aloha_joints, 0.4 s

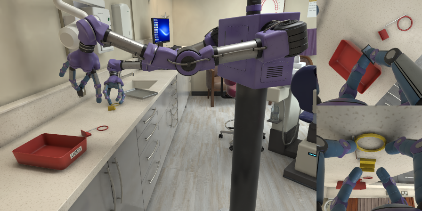R joints 60 33 26 93 -125 -107, 700 -508 37, 10 56 -82, -60 69 40, 60, tips 0 -45 177, 46 7 178, 0 34 174, -33 0 174. L joints 75 -18 40 44 -112 103, 837 -40 258, 32 -32 -89, -66 -75 3, 0, tips 0 6 179, 116 0 176, 0 -9 179, -116 0 176. Camera 685 979 471, -18 -93 -32, -98 21 -6
[1.303, -0.310, 0.701, 0.773, -1.949, 1.805, 0.00, 0.000, 0.006, 0.179, 0.116, 0.000, 0.176, 0.000, -0.009, 0.179, -0.116, 0.000, 0.176, 1.045, 0.568, 0.455, 1.626, -2.184, -1.867, 0.31, 0.000, -0.045, 0.177, 0.046, 0.007, 0.178, 0.000, 0.034, 0.174, -0.033, 0.000, 0.174]

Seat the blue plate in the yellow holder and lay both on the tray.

[1.303, -0.310, 0.701, 0.773, -1.949, 1.805, 0.00, 0.000, -0.002, 0.173, 0.117, 0.000, 0.176, 0.000, 0.004, 0.171, -0.117, 0.000, 0.176, 1.047, 0.578, 0.495, 1.679, -2.250, -1.794, 0.23, 0.000, -0.039, 0.176, 0.035, 0.000, 0.174, 0.000, 0.035, 0.174, -0.034, 0.000, 0.174]
